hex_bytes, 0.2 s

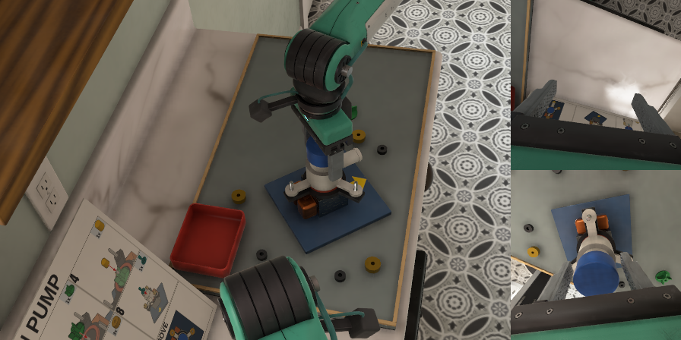R 22 841 684, 1 100 0, -43 0 90, 70. L -46 770 287, 0 100 0, -11 0 -99, 110. Base. Camera 980, -8 78 62, 99 10 0

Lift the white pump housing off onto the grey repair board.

7FF8038CF8008008005D7800800800800800800000800800800
